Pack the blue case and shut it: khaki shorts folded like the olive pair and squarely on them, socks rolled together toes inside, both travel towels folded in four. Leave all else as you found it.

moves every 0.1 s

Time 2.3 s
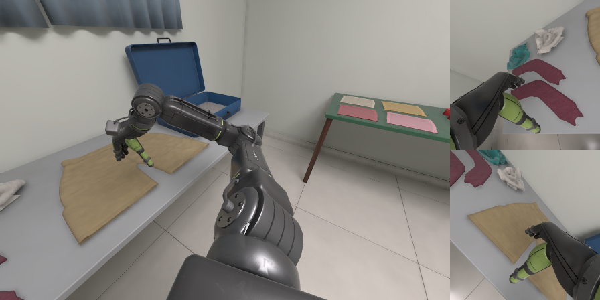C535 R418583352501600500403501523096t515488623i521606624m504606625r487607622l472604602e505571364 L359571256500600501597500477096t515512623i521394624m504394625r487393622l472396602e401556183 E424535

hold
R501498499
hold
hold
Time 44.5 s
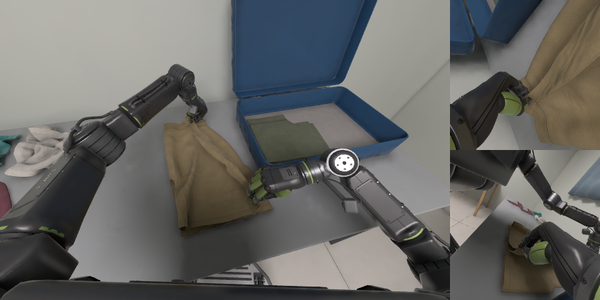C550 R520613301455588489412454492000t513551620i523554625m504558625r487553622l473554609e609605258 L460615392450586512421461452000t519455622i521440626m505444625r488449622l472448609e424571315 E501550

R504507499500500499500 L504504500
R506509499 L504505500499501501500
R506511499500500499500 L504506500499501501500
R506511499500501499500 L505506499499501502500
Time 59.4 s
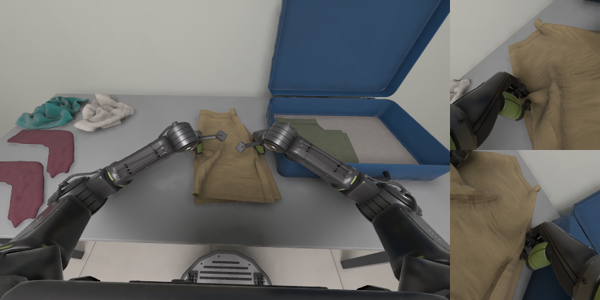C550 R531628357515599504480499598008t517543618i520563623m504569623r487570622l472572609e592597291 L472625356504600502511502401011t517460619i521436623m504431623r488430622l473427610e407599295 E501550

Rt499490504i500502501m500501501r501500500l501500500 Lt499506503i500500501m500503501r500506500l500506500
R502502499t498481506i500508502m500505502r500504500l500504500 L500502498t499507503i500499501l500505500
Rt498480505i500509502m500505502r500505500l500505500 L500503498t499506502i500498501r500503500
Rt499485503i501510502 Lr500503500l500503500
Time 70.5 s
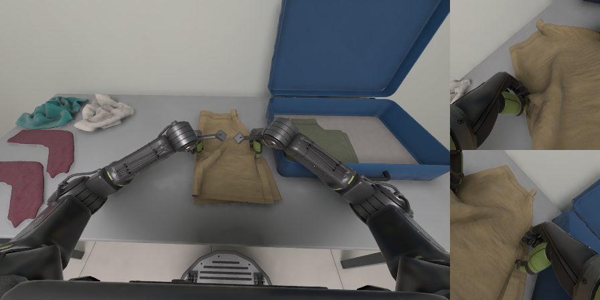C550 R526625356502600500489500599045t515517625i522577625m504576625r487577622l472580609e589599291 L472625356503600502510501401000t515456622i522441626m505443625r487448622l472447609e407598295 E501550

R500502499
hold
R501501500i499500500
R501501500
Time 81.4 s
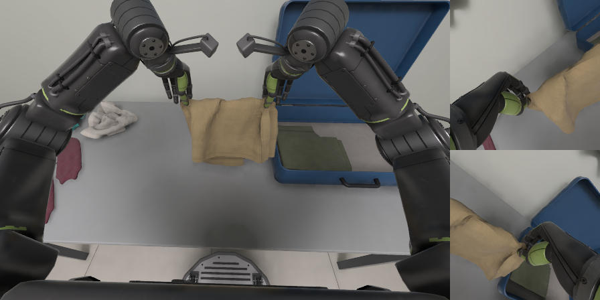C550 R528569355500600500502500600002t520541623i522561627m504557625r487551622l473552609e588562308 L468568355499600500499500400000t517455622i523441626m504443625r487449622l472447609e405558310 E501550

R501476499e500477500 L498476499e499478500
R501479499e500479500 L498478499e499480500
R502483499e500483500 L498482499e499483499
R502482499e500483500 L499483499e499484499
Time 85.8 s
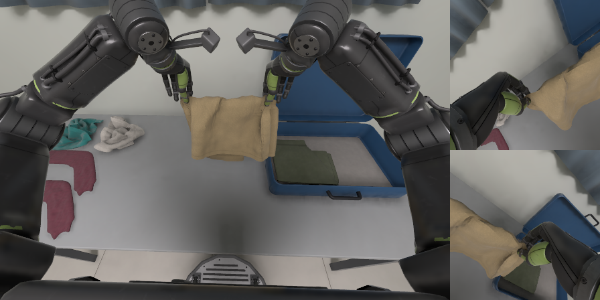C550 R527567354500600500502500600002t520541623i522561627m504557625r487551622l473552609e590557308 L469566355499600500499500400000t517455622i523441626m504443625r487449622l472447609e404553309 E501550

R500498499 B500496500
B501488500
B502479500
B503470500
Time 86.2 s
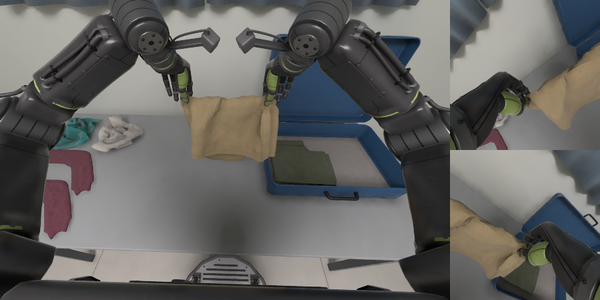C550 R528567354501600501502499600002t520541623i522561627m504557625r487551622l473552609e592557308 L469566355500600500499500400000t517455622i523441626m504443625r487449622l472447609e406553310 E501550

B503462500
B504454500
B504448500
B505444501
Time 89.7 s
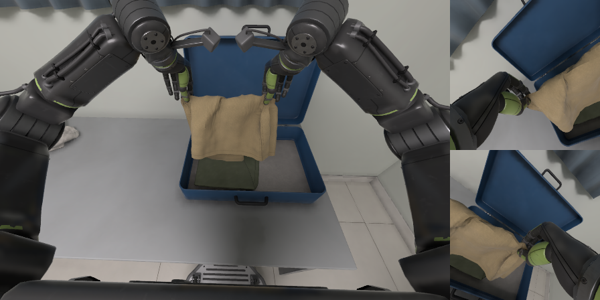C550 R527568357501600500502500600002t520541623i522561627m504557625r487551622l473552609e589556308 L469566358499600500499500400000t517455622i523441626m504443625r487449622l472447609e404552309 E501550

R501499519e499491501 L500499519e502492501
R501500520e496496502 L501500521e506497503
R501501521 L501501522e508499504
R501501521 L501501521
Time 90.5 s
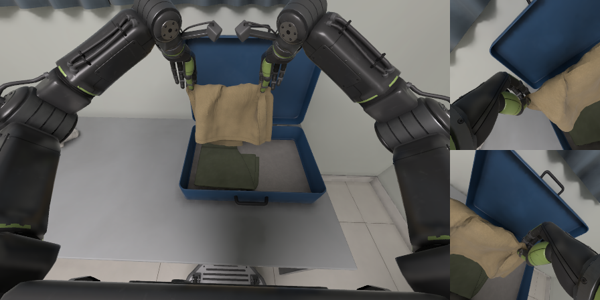C550 R528570376501600500502500600002t520541623i522561627m504557625r487551622l473552609e584553310 L469568377499600500499500400000t517455622i523441626m504443625r487449622l472447609e410550312 E501550

R500502521 L501503520
R500503520 L501504520
R501504520 L501504521
R501505520 L500505521
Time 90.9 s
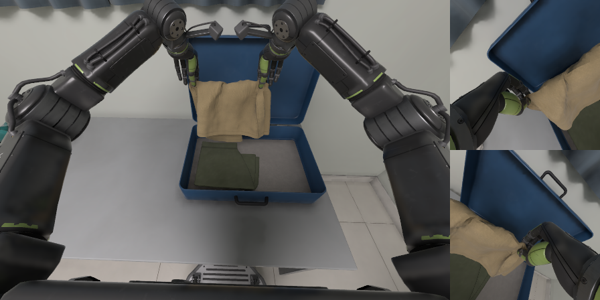C550 R528572385501600500502500600002t520541623i522561627m504557625r487551622l473552609e580553312 L470570387499600500499500400000t517455622i523441626m504443625r487449622l472447609e415550314 E501550

R500506519 L501506519
R500507518 L501507519
R501508518 L500508519
R500509518 L500510518
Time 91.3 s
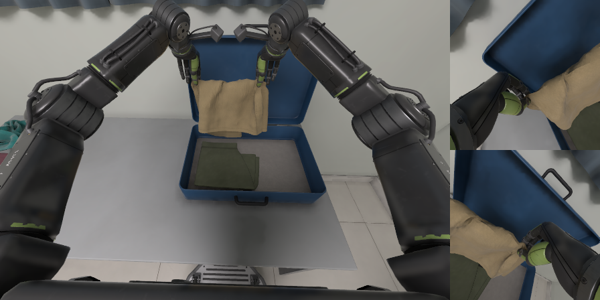C550 R528576394501600500502500600002t520541623i522561627m504557625r487551622l473552609e575553313 L470574396499600500499500400000t517455622i523441626m504443625r487449622l472447609e421551316 E501550

R500510517 L501511517
R500512516 L501512516
R501513515501500501500 L501513515
R500515512 L500515513
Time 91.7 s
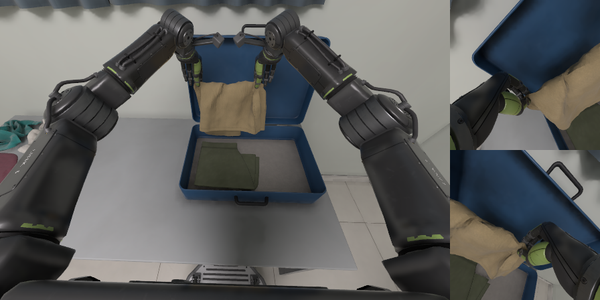C550 R528582401500600500502500600002t520541623i522561627m504557625r487551622l473552609e569555315 L470581404499600500499500400000t517454622i523441626m504443625r487449622l472447609e427552317 E501550

R501516510e491502502 L500516511
R500515507 L500514507
R500510504 L500511504
R500506501 L500505501
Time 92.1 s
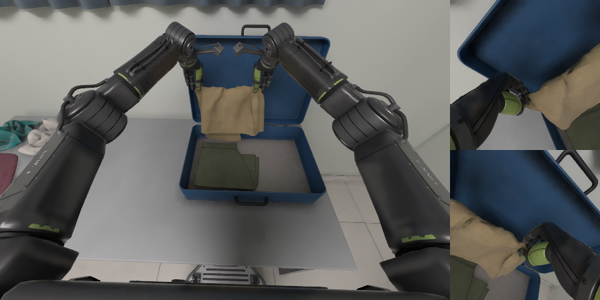C550 R528588404500600500502500600002t520541623i522561627m504557625r487551622l473552609e567556315 L470587407499600500499500400000t517454622i523441626m504443625r487449622l472447609e431555318 E501550

L500501499
hold
hold
hold
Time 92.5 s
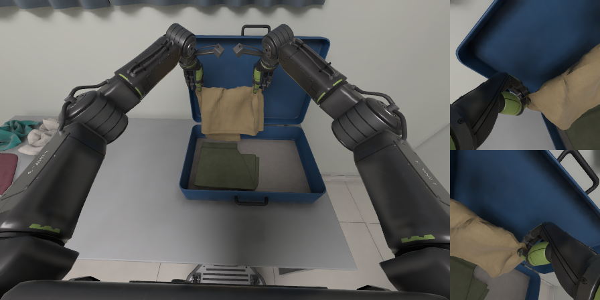C550 R528589405500600501502499600002t520541623i522561627m504557625r487551622l473552609e567557315 L470588407499600500499500400000t517454622i523441626m504443625r487449622l472447609e431555318 E501550

hold
hold
R500498497 L500498497
hold
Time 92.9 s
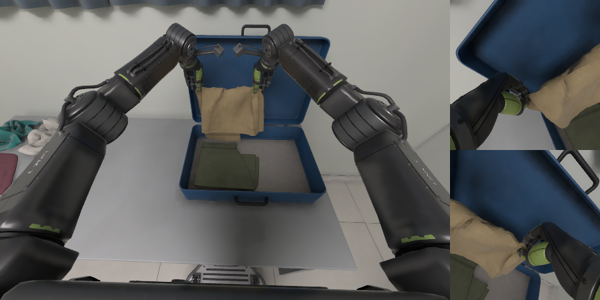C550 R528589405500600501502499600002t520541623i522561627m504557625r487551622l473552609e567557315 L470588407499600500499500400000t517454622i523441626m504443625r487449622l472447609e431555318 E501550

hold
L500498498
hold
hold
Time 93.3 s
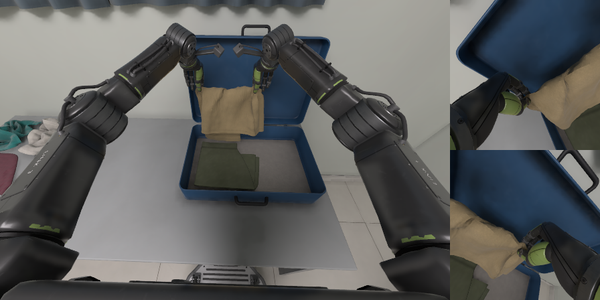C550 R528589405500600501502499600002t520541623i522561627m504557625r487551622l473552609e567557315 L470588407499600500499500400000t517454622i523441626m504443625r487449622l472447609e431555318 E501550

hold
hold
hold
hold
hold
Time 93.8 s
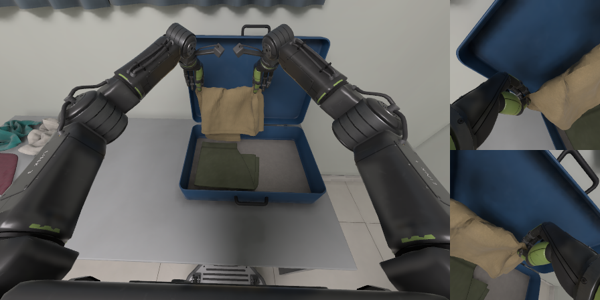C550 R528589405500600501502499600002t520541623i522561627m504557625r487551622l473552609e567557315 L470587407499600500499500400000t517454622i523441626m504443625r487449622l472447609e431555318 E501550

hold
hold
R500498501 L499498501
R500499505 L499499505
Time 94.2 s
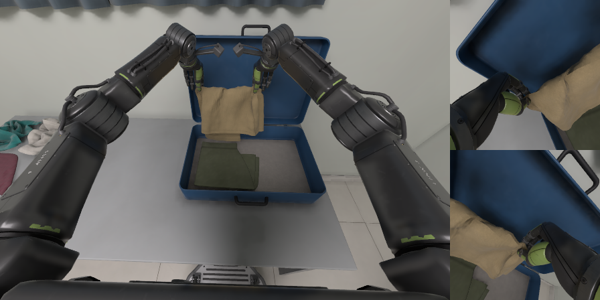C550 R528589406500600501502499600002t520541623i522561627m504557625r487551622l473552609e567557315 L470587408499600500499500400000t517454622i523441626m504443625r487449622l472447609e431555318 E501550

R499501508 L499501508
R499505509 L498504509
R499509505 L499508505
R500512499 L500512499
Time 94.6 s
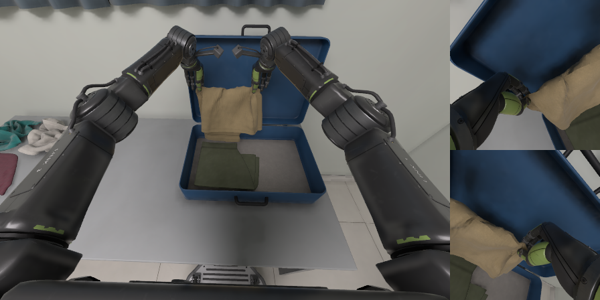C550 R528592409500600500502500600002t520541623i522561627m504557625r487551622l473552609e562556316 L470591412499600500499500400000t517454622i523441626m504443625r487449622l472447609e437554318 E501550

R500511491 L500511491
R500507485 L499507485
R500505482 L499504482e481506497
R500504482 L499505482
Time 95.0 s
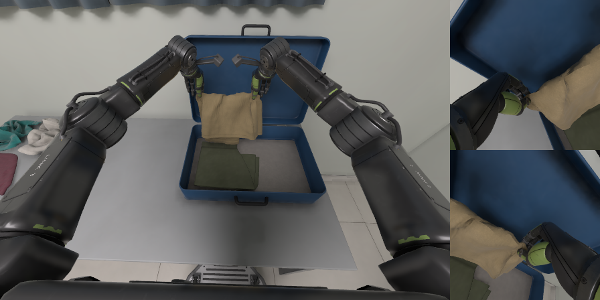C550 R528595404500600501502499600002t520541623i522561627m504557625r487551622l473552609e568561315 L470594407499600500499500400000t517454622i523441626m504443625r487449622l472447609e429558317 E501550

R500505483 L499505483
R500505484 L500506484
R500507485 L500507485
R500508485 L499508485
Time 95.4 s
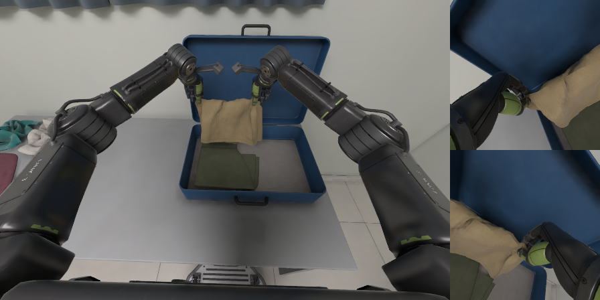C550 R528598398500600501502499600002t520541623i522561627m504557625r487551622l473552609e574565313 L470597401499600501499501400000t517454622i523441626m504443625r487449622l472447609e423561316 E501550

R500508484 L499508484
R500508485 L500508484
R500508485 L500509485
R501509485e508503497 L500509486
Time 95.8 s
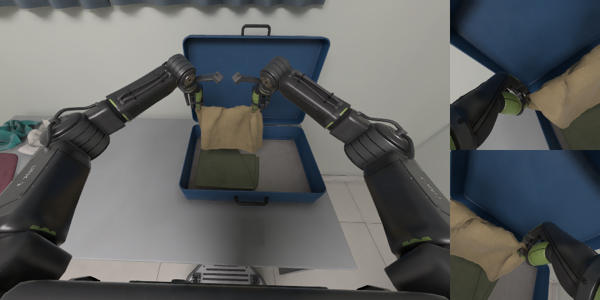C550 R528603391500600501502499600002t520541623i522561627m504557625r487551622l473552609e578569311 L470602394499600501499501400000t517454622i523441626m504443625r487449622l472447609e417565314 E501550

R500509486e507505496 L499509486
R500509486e506507496 L500509486
R500510486 L499509486
R500509486 L499510485
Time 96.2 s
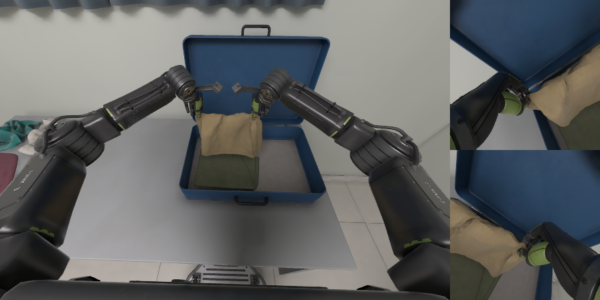C550 R528608386500600501502499600002t520541623i522561627m504557625r487551622l473552609e582571308 L469607389499600501499500400000t517454622i523441626m504443625r487449622l472447609e413568312 E501550

R500509486 L500509486
R500509487 L500510487
R500508489 L500508490
R500506492 L500505492
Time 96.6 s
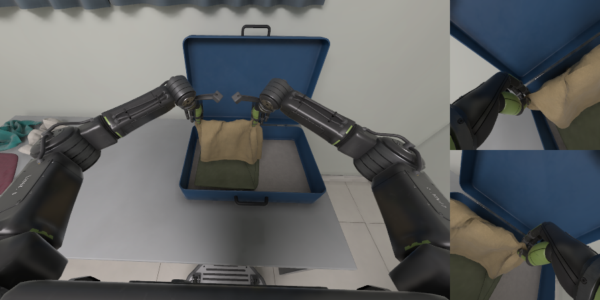C550 R527612381500600501502499600002t520541623i522561627m504557625r487551622l473552609e585575306 L469611384499600500499500400000t517454622i523441626m504443625r487449622l472447609e410571310 E501550

L500502495
R500499498
hold
hold
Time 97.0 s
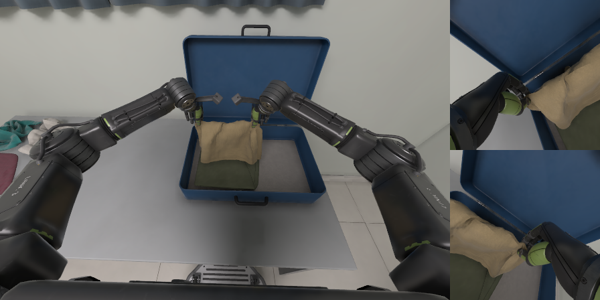C550 R527613381500600501502499600002t520541623i522561627m504557625r487551622l473552609e586575306 L469612384499600500499500400000t517454622i523441626m504443625r487449622l472447609e410572310 E501550

hold
hold
L500498499
hold
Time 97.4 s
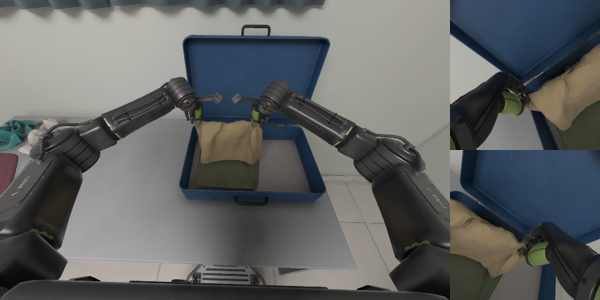C550 R527613381500600501502499600002t520541623i522561627m504557625r487551622l473552609e586575306 L469611384499600500499500400000t517454622i523441626m504443625r487449622l472447609e410572310 E501550

hold
hold
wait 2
R500502498 L500502498
R500505496 L500505497
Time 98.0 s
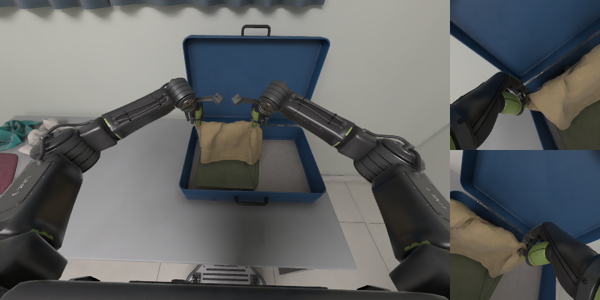C550 R527614381500600501502499600002t520541623i522561627m504557625r487551622l473552609e586575306 L469612384499600500499500400000t517454622i523441626m504443625r487449622l472447609e410572310 E501550

R500508492 L500508493
R500509489 L500509489
R500508486 L500508486
R500506484 L499506484
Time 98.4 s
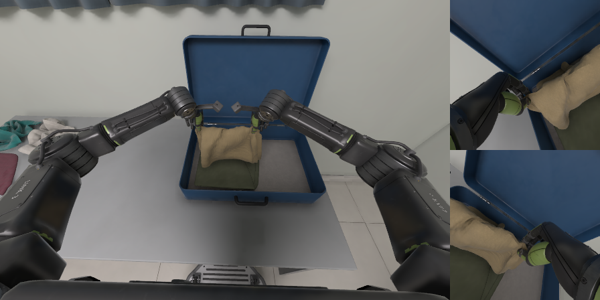C550 R527617377500600501502499600002t520541623i522561627m504557625r487551622l473552609e587578304 L470616380499600500499500400000t517454622i523441626m504443625r487449622l472447609e408574308 E501550

R500505483 L499504483e493501496
R500504484 L500505483
R500506485 L500506485
R500507485 L499508485
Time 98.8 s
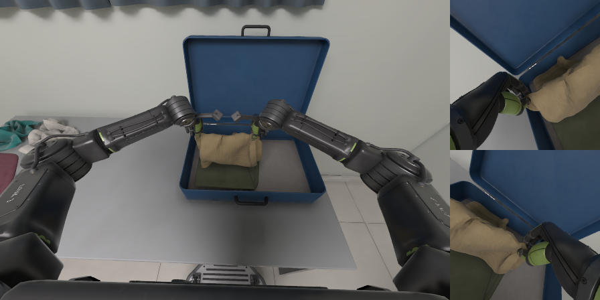C550 R527621370500600501502499600002t520541623i522561627m504557625r487551622l473552609e590580302 L469619373499600500499500400000t517454622i523441626m504443625r487449622l472447609e405576306 E501550

R500507485 L499507485
R500508485e505502496 L500508485
R500509486499501500500 L500508486
R500509487 L500508486
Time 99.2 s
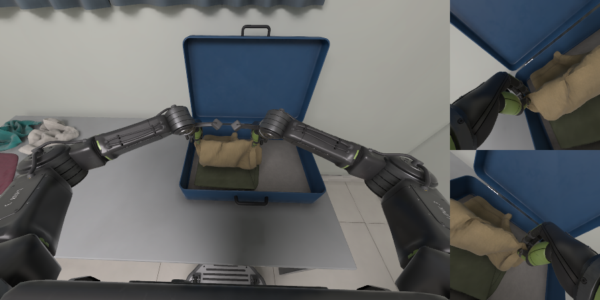C550 R527625364500600500503500600002t520541623i522561627m504557625r487551622l473552609e593582300 L469623367499600501499501400000t517454622i523441626m504443625r487449622l472447609e402578304 E501550

R500509486 L500510486
R500509486 L499510487
R500510487 L499510487
R500510487 L500510486
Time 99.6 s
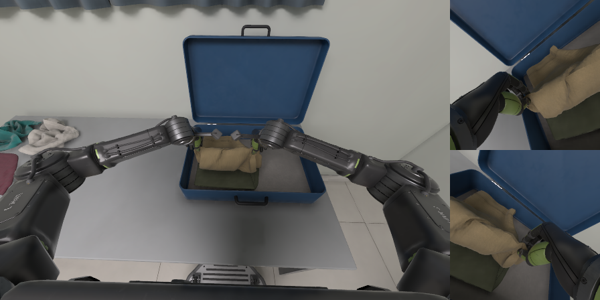C550 R527629359500600500503500600002t520541623i522561627m504557625r487551622l473552609e594585297 L469628362499600500499500400000t517454622i523441626m504443625r487449622l472447609e400581301 E501550

R500510487 L500510487
R500510487 L500510487
R500511488 L499510488
R500510488 L500510488
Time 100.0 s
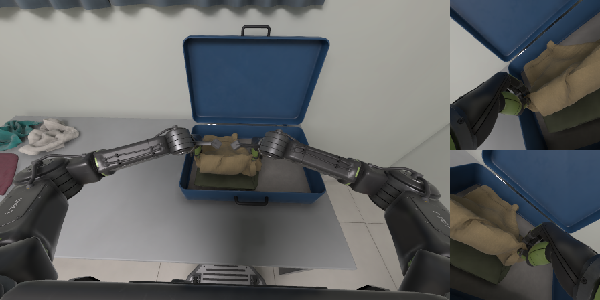C550 R527634354500600500503500600002t520541623i522561627m504557625r487551622l473552609e596588295 L469633357499600500499500400000t517454622i523441626m504443625r487449622l472447609e399584299 E501550

R500510487 L500511487e498503497
R500511487 L500510487
R500511488 L500510488
R500510488 L499510488
